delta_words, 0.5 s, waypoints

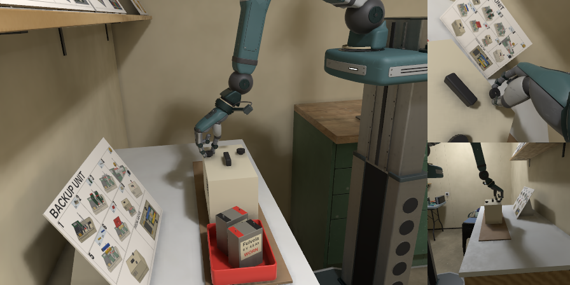R -35 402 1009, -1 100 2, -96 -1 -27, 5, tips 7 33 125, 24 62 126, 6 44 70. Camera 587, -2 35 94, 100 5 0

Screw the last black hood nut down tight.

R right 0 tipaway 0 close 5t510498500i491503500m500500499
